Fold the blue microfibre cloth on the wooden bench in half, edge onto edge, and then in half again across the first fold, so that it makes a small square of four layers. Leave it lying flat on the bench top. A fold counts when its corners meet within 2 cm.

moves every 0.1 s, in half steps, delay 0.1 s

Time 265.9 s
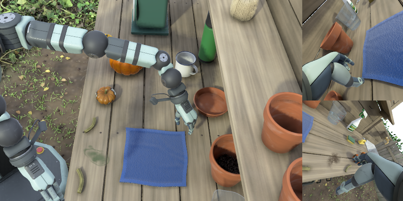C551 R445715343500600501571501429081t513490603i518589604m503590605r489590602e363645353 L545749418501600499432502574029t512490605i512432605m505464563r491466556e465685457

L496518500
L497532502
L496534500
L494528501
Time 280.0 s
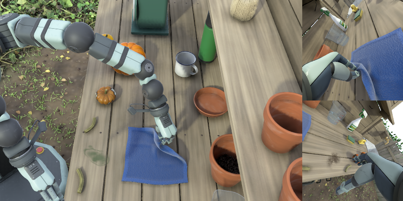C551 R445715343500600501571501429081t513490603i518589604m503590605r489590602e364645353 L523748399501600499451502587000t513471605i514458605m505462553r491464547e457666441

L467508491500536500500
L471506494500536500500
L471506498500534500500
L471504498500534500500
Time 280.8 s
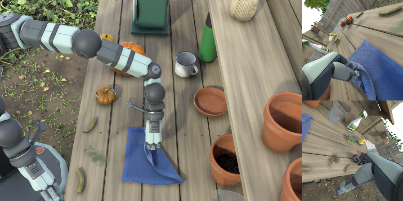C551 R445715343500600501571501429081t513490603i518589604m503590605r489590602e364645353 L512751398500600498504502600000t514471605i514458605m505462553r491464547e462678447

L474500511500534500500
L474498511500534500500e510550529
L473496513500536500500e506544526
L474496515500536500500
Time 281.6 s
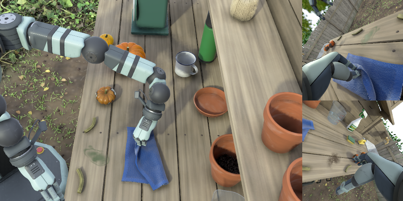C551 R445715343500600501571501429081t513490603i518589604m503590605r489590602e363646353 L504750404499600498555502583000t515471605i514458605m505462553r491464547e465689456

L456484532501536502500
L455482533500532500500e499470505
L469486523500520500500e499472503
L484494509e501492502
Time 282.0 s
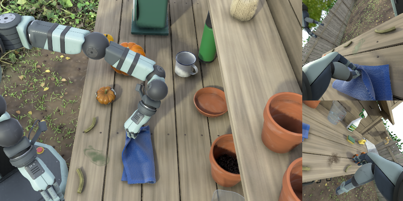C551 R445715343500600501571501429081t513490603i518589604m503590605r489590602e363645353 L496747410499600498574502567000t515471605i514458605m505462553r491464547e465684457

hold
hold
hold
hold
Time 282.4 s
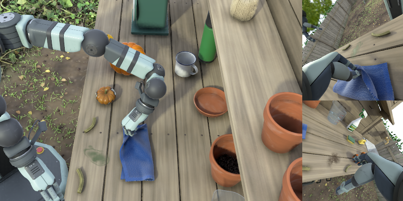C551 R445716343500600501571501429081t513490603i518589604m503590605r489590602e364645353 L496747411498600499575502566000t515471605i514458605m505462553r491464547e465684457

hold
L487496505
L484496509e498486497
L485496506
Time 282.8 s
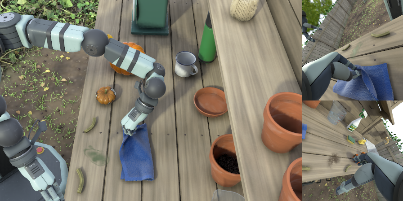C551 R445716343500600501571501429081t513490603i518589604m503590605r489590602e363646353 L495747412498600499575502566000t515471605i514458605m505462553r491464547e465682457

hold
hold
hold
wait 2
L495498503
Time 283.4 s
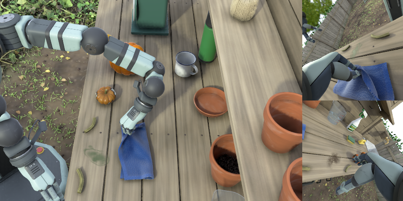C551 R445715343500600501571501429081t513490603i518589604m503590605r489590602e363646353 L494747412498600499575502566000t515471605i514458605m505462553r491464547e465681456

hold
hold
L494500501
hold
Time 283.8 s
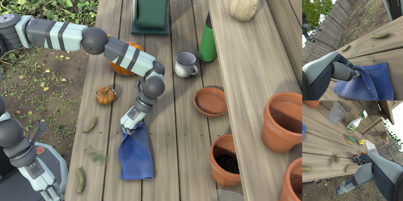C551 R445715343500600501571501429081t513490603i518589604m503590605r489590602e363646353 L494747412498600499575502566000t515471605i514458605m505462553r491464547e465681457

hold
hold
L503500512
L509502523e506502522
L509512523e504498519
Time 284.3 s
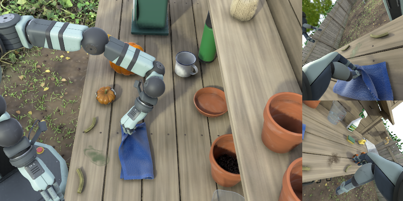C551 R445715343500600501571501429081t513490603i518589604m503590605r489590602e363646353 L496748414498600499575502566000t515471605i514458605m505462553r491464547e465682459

L506518518
L501526509
L498526504
L496516500
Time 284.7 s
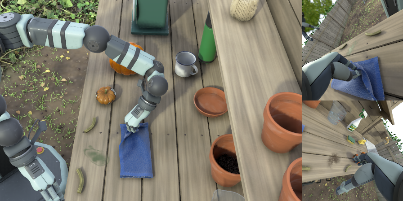C551 R445715343500600501571501429081t513490603i518589604m503590605r489590602e363646353 L498753417498600499575502566000t515471605i514458605m505462553r491464547e465684461

L496504500
hold
hold
hold
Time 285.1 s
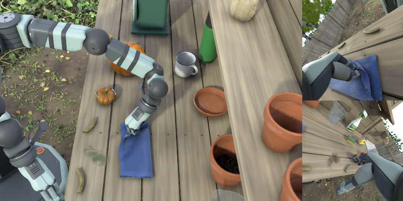C551 R445715343500600501571501429081t513490603i518589604m503590605r489590602e363646353 L498754417498600499575502566000t515471605i514458605m505462553r491464547e466685461

hold
hold
L495496499
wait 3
L483498494e499480491
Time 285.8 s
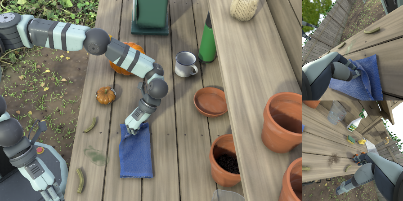C551 R445715343500600501571501429081t513490603i518589604m503590605r489590602e363646353 L498754417498600499575502566000t515471605i514458605m505462553r491464547e465685461

L473498490
L478496494
hold
hold
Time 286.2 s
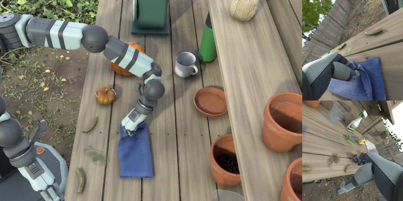C551 R445715343500600501571501429081t513490603i518589604m503590605r489590602e363646353 L495754415499600499575502566000t515471605i514458605m505462553r491464547e465680458

hold
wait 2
Lt499482494i503515494
Lt498489496i501507497m500500502r500501502
Lt498502499i499492500m500500505r500502505
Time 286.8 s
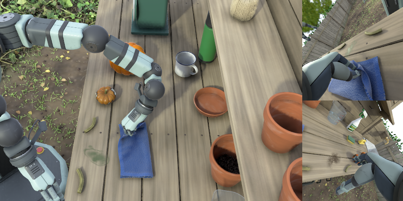C551 R445715343500600501571501429081t513490603i518589604m503590605r489590602e363646353 L495754415498600499575502566000t515471605i514458605m505462553r491464547e465680458

Lt498512499i499481501m500501509
Lt498513499i498478500m500501507r500502506
Lt499511500i499484499m500501504r500501505
Lt500505500i500494499
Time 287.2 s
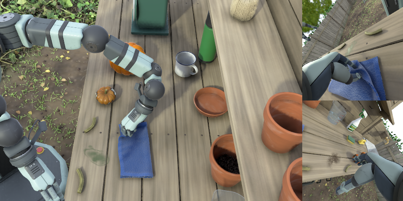C551 R445715343500600501571501429081t513490603i518589604m503590605r489590602e363646353 L495754415498600499575502566018t513482604i513439606m505463561r491466553e465680458

Lt500501500m500500501
L494494501i500501500
L494474501
L496454500499498498500t500501500i500500501
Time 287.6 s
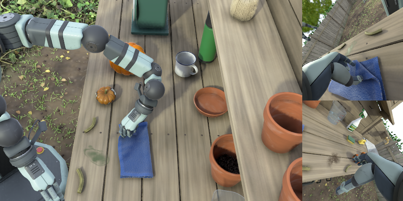C551 R445715343500600501571501429081t513490603i518589604m503590605r489590602e363646353 L495753416498600499575502566021t513484604i513437605m505464562r491466556e465678458

L494446501500490500500i500499500
L493448500500480500500
L493464500500472500500
L494480501500468500500
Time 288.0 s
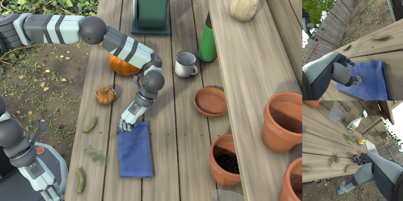C551 R445715343500600501571501429081t513490603i518589604m503590605r489590602e363646353 L495742415499600498567502574022t513485604i513436605m505464563r491466556e462666457

L498492504500466500500e487458498
L500496507498464501500
L503500512497464499500
L504502514497466499500
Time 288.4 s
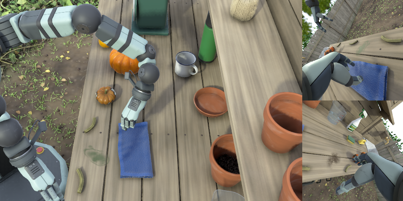C551 R445715343500600501571501429081t513490603i518589604m503590605r489590602e364645353 L495741417499600497545503589023t513485604i513436605m505464563r491466556e459657457

L505502516497466502500
L507504519495466503500
L509508523494466501500
L510512524493466500500
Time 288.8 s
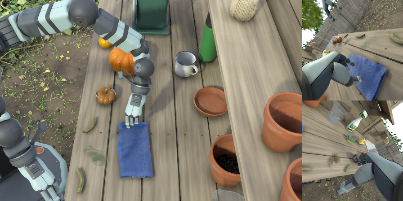C551 R445715343500600501571501429081t513490603i518589604m503590605r489590602e364646353 L497743420498600494520506598023t513485604i513436605m505464563r491466556e458654460

L511514526493466500500
L511516526493470500500
L505510516495482499500
hold
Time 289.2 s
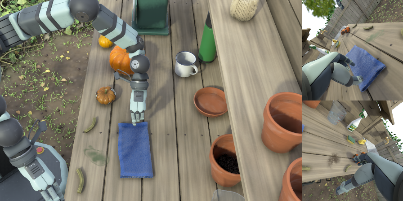C551 R445715343500600501571501429081t513490603i518589604m503590605r489590602e364646353 L500746426500599488496512599023t513485604i513436605m505464563r491466556e459653464

hold
L497496499500500500500
L497500499
L497516502500496500500
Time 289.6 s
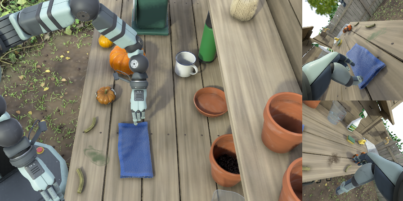C551 R445715343500600501571501429081t513490603i518589604m503590605r489590602e363646353 L501746426501599488495513599023t513485604i513436605m505464563r491466556e459654465

L495532503500494500500
L494540501500494500500
L494540501500496500500
L495530503
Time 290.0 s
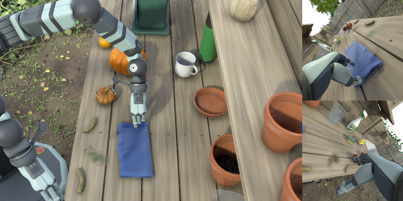C551 R445715343500600501571501429081t513490603i518589604m503590605r489590602e364646353 L500754426501599488491512599023t513485604i513436605m505464563r491466556e461659464

L496520500
L497514499
L497514499502498499500
hold
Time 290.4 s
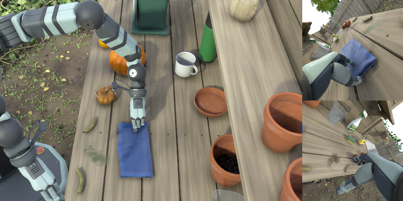C551 R445715343500600501571501429081t513490603i518589604m503590605r489590602e364645353 L500759426501599488491513599023t513485604i513436605m505464563r491466556e462661464

L496504500500500500500
Li500501500
hold
Lt501498500
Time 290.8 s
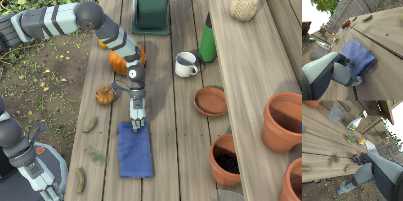C551 R445715343500600501571501429081t513490603i518589604m503590605r489590602e364646353 L500759426501599488491512599023t512485604i513436605m505464563r491466556e462662464

L497504499t501495500i500504500
L498504497
L499504494t500495500i500504500
L498504492i500504500
L498504492t500496500i500504500
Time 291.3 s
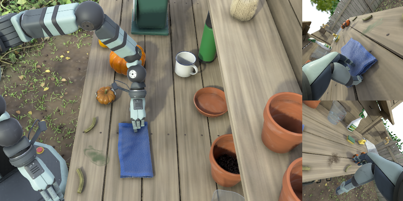C551 R445715343500600501571501429081t513490603i518589604m503590605r489590602e364646353 L500759425501599488491512599019t513483604i513440605m505464563r491466556e462662463

L496504493t500496500i500504500
L496504493t500495500i500504500
L499504494i500504500
L499504494t501495500i500504500
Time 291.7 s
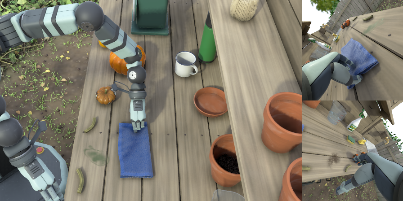C551 R445715343500600501571501429081t513490603i518589604m503590605r489590602e364646353 L500759424501599488491512599014t512481604i513445605m505464563r491466556e462662462

L497504495t500495500i500503500
L497504495t500495500i500503500
L497504495t500494500i500503501
L498504492t500494500i500503501
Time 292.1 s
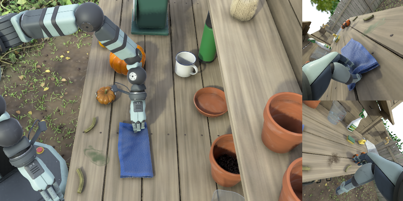C551 R445715343500600501571501429081t513490603i518589604m503590605r489590602e364646353 L500759423501599488491512599009t512478605i513450605m505464563r491466556e462662462

L498504492t500494500i500504501
Lt500494500i500505500
L496500498t501493499i501505499
L497478495t500491499i501506498
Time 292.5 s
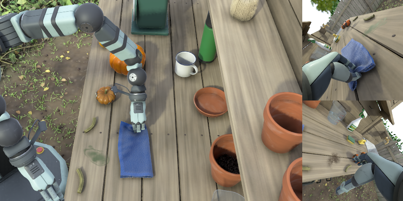C551 R445715343500600501571501429081t513490603i518589604m503590605r489590602e364646353 L500759421501599488491512599002t512474606i514456606m505464563r491466556e462662461

L497452488t500494498i500503499
L499440478503500501500t501490497i501508497m500500499r500500499
L497440471507500500500t502485495i503514495m500500497r500500497
L499444463509500499500t502483494i503517493
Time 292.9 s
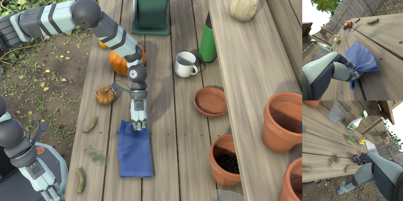C551 R445715343500600501571501429081t513490603i518589604m503590605r489590602e363646353 L501749418501599489490511599000t512472605i514456606m505464562r491466555e458653459

L502452455512500500500m500500497
L503460450517500502500m500500497r500500498
L503466445523500503500r500500498
L503474445527500503500m500500497r500500498
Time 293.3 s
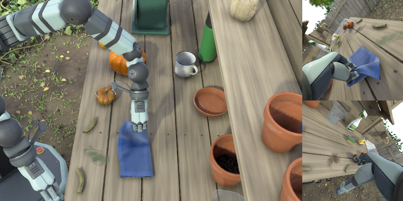C551 R445715343500600501571501429081t513490603i518589604m503590605r489590602e364646353 L502740408500600501490499600000t511471605i515457606m505463558r491466552e453648450

L503486445531500501500r500500498
L504500442529500502500t503483494m500500497r500500498
L502510443524500502500r500499498
L500510465m500500498r500499498
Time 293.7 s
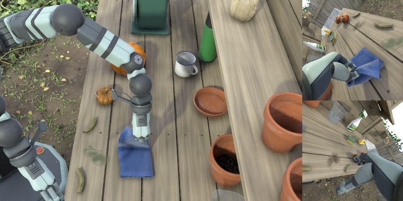C551 R445715343500600501571501429081t513490603i518589604m503590605r489590602e364645353 L503738396498597522491477597000t511471605i515457605m505463555r491466549e450653438

Lm500499498
L497498502r500499499
Lr500499499
Lr500499499
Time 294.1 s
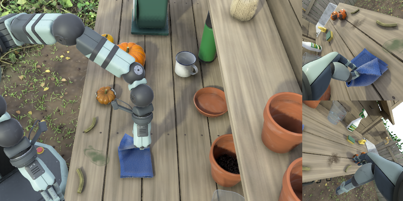C551 R445715343500600501571501429081t513490603i518589604m503590605r489590602e364645353 L503739393498597525491475596000t511471605i515457605m505462553r491465548e450654437

Lr500499499
L498500501
L500500500
hold
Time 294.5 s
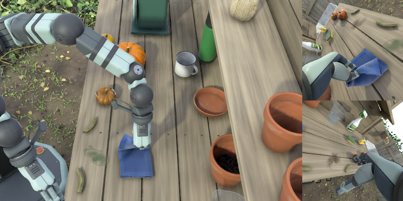C551 R445715343500600501571501429081t513490603i518589604m503590605r489590602e364645353 L503739393498597525491475596000t511471605i515457605m505462553r491464547e451655437

L497498502
L496498500502500499500
hold
L496498500
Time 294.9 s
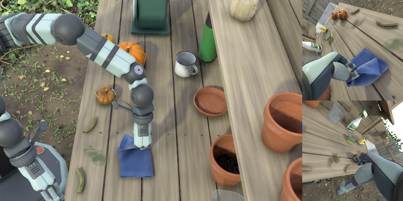C551 R445715343500600501571501429081t513490603i518589604m503590605r489590602e364645353 L503739393498597526491474596000t511471605i515457605m505462553r491464547e451655437

hold
L497504490505500501500
L496516470515500503500
L495528459520500502500
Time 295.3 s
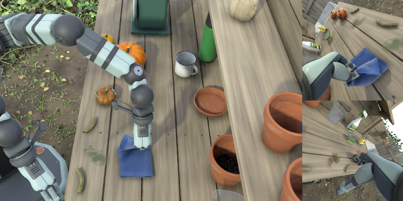C551 R445715343500600501571501429081t513490603i518589604m503590605r489590602e364645353 L503740392497596529491471595000t511471605i515457605m505462553r491464547e451659434

L496536461516500500500
L497540471512500500500
L498544485
L497536495502500499500
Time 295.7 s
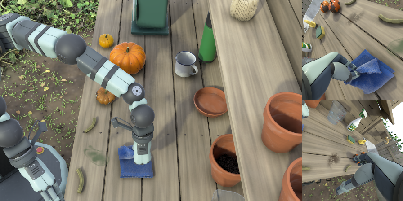C551 R445716343500600501571501429081t513490603i518589604m503590605r489590602e364645353 L503749384496592540491460591000t511471605i515457605m505462553r491464547e453672430

L497516499
hold
hold
hold
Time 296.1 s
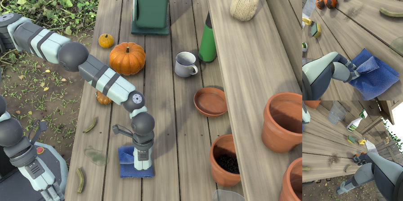C551 R445715343500600501571501429081t513490603i518589604m503590605r489590602e364645353 L504753384496592540491460591000t511471605i515457605m505462553r491464547e453674429

hold
L494496501
hold
hold
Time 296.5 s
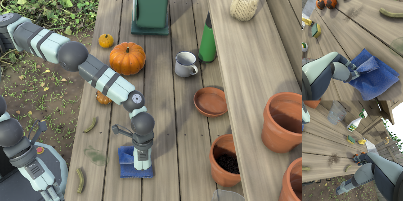C551 R445715343500600501571501429081t513490603i518589604m503590605r489590602e364645353 L504752384496592540491460591000t511471605i515457605m505462553r491464547e453673429

hold
hold
L497498490
L498498480
L496498486
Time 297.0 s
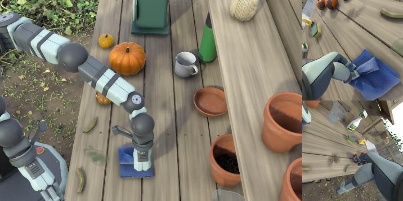C551 R445715343500600501571501429081t513490603i518589604m503590605r489590602e364645353 L504752381496592540491460591000t511471605i515457605m505462553r491464547e453676429

hold
hold
hold
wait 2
L496498498
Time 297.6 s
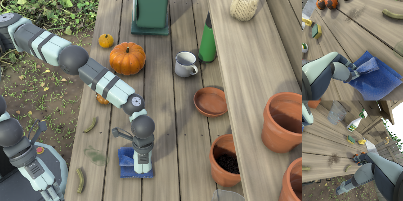C551 R445715343500600501571501429081t513490603i518589604m503590605r489590602e364645353 L504752381496592540491460591000t511471605i515457605m505462553r491464547e453677429

L497500495t503483494
L496500498t503489496i501508496m500500502r500501502
Lt502501499i499494500m500500505r500502505
Lt502509500i498482501m500501509r500501506
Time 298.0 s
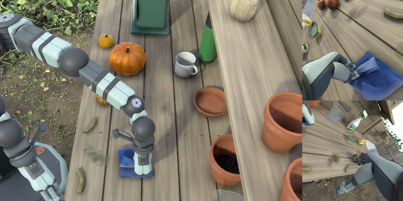C551 R445715343500600501571501429081t513490603i518589604m503590605r489590602e364645353 L504753380496592540491460591000t511471605i515457605m505463554r491464548e453679429

Lt502511500i498483500r500500506
Lr500501504
Lt500504500i499496499m500500502r500501503
Lt500501500
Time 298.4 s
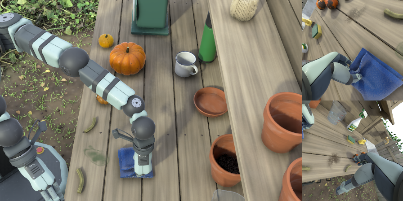C551 R445715343500600501571501429081t513490603i518589604m503590605r489590602e364645353 L504753380496592540491460591017t513481604i513440605m505463562r491466555e453679429

L494498501i500501500
L494498494488500500500
L494498485476500498500
L493498481470500497500
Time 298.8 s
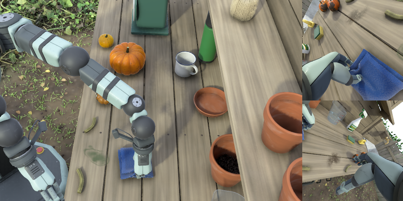C551 R445715343500600501571501429081t513490603i518589604m503590605r489590602e364645353 L504753378497595532491468594017t513481604i513440605m505464562r491466556e453676430

L492498479470500497500
L492498475470500497500
L494498469470500497500
L494502466473500497500
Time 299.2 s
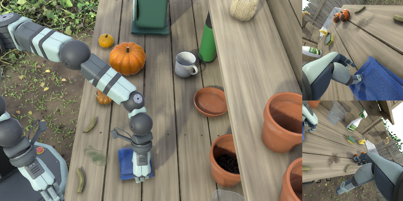C551 R445715343500600501571501429081t513490603i518589604m503590605r489590602e364645353 L503753371499600509490491599017t513481604i513440605m505464562r491466556e454674432

L496500470477500497500t500498500i500502500
L503480482486500496500
L509462499495500499500t500495499i500505499m500500499r500500499
L515468521t500499500i500501500m500499500r501500500
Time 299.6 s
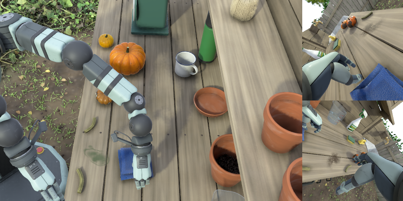C551 R445716343500600501571501429081t513490603i518589604m503590605r489590602e364645353 L505750366500600498490502600014t513479604i513443605m505464562r491466556e455674433

L518484538m500499500r501500500
L516496547t500496499i500505499m500500499r500500499
L514498548t500500501i500501500m500501500r499500500
L512498544t500499500i500501500
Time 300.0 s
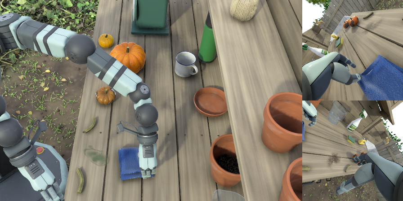C551 R445715343500600501571501429081t513490603i518589604m503590605r489590602e364645353 L510748375500600498490502599010t513477604i513446605m505463562r492466555e458672438

L509502539503500501500t500494499i501505499m500500499r500500499
L504514528505500501500t500499500i500499500m500500501r500500501
L501524513507500500500
L499530505509500499500i499497501m500500501r500500501
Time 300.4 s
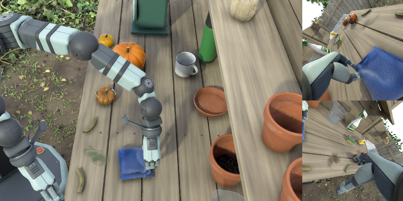C551 R445715343500600501571501429081t513490603i518589604m503590605r489590602e364645353 L512751382500600501490499600008t513475604i513445605m505464562r491466556e459674441

L497528502507500500500
L496516500504500500500t500501500
hold
hold
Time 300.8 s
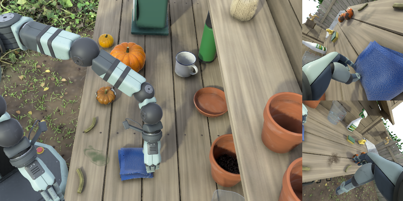C551 R445715343500600501571501429081t513490603i518589604m503590605r489590602e364645353 L512755382500600505490495599010t513477604i513445605m505464562r491466556e459678440

hold
L495472503t500502500i500498500
L495446507497500499500
L492428518493500500500t500505500i500495500
L491424533493500500500t500508500i500492500
